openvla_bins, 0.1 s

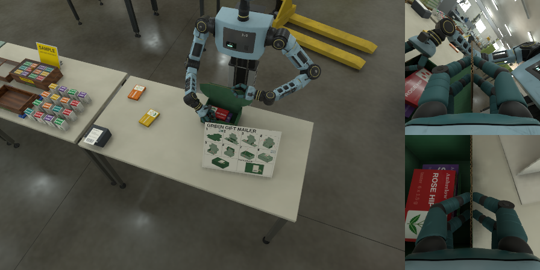R 68 -94 1667, 65 60 46, -36 78 -51, 0, tips 18 -8 127, 19 5 127, -19 5 127, -19 -8 127. L 191 -281 1532, -93 -29 23, 22 -93 -28, 0, tips 19 5 131, 19 -7 131, -19 -7 130, -19 5 130. Base. Camera 2190, -4 -56 -83

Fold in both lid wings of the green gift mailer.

128 128 128 128 128 128 0 128 128 128 128 128 128 128 128 128 128 128 128 127 133 131 154 136 122 0 128 128 128 128 128 128 128 128 128 128 128 128 128 128 128
